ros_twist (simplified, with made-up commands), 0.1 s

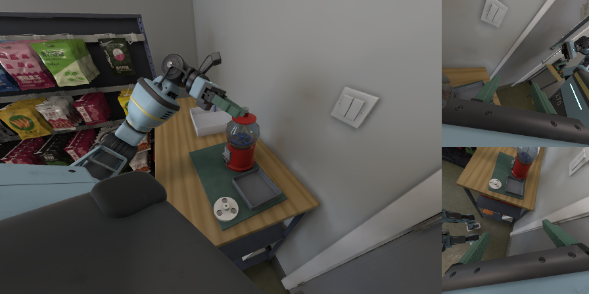R 309 -193 1215, 38 50 -78, 92 -11 38, 110. L 462 242 1191, 12 -93 -35, -87 -27 41, 65. Base. Head 39 40. Camera 156 54 1370, 60 48 -64, 63 -78 0

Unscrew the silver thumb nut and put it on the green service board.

right_twist: {linear: {x: 0.000, y: 0.000, z: 0.000}, angular: {x: 0.00, y: 0.00, z: 0.00}}
right_gripper: {position: 0.110}
left_twist: {linear: {x: 0.098, y: 0.031, z: -0.011}, angular: {x: 0.69, y: 0.15, z: 0.03}}
left_gripper: {position: 0.050}
cmd_vel: {linear: {x: 0.000, y: 0.000}, angular: {z: 0.00}}
head: {pan: 0.00, tilt: 0.00}
